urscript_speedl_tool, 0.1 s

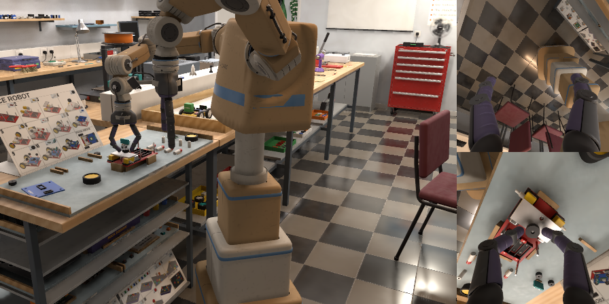R -376 505 1537, 0 100 0, -99 0 -12, 29, tips 0 -23 146, 0 23 147. L -140 289 995, 0 100 0, -24 0 97, 126, tips 0 75 146, 0 -74 147. Base. Camera 588, 0 32 95, 100 -2 0

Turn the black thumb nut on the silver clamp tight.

speedl(in_tool([0.001, 0.005, -0.011, 0.01, 0.00, -0.52]), a=5) # right
rq_move(195) # right
set_thumb([0.000, 0.000, 0.000]) # right
set_index([0.000, 0.000, 0.000]) # right
speedl(in_tool([0.000, 0.000, 0.000, 0.00, 0.00, 0.00]), a=5) # left
rq_move(0) # left
set_thumb([0.000, 0.000, 0.000]) # left
set_index([0.000, 0.000, 0.000]) # left
set_base([0.000, 0.000, 0.00])
